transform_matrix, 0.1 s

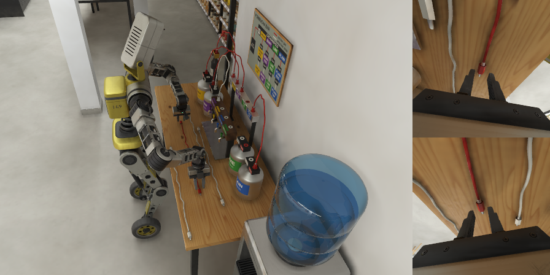R 305 -423 43, 1 -29 -96, 100 1 0, 29. L 301 164 43, 0 29 -96, -100 0 0, 29. Base. Camera 65 -1419 1321, 19 72 -67, 97 -22 4
right matrix: -0.008 1.000 0.006 0.305 0.957 0.010 -0.291 -0.423 -0.291 0.003 -0.957 0.043; gripper: 0.029
left matrix: 0.001 -1.000 0.003 0.301 -0.956 0.000 0.292 0.164 -0.292 -0.004 -0.956 0.043; gripper: 0.029
base: 0.000 0.000 0.000

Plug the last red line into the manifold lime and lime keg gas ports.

right matrix: -0.008 1.000 0.009 0.306 0.957 0.010 -0.290 -0.423 -0.290 0.006 -0.957 0.023
left matrix: 0.007 -1.000 0.002 0.301 -0.957 -0.006 0.291 0.164 -0.291 -0.004 -0.957 0.023
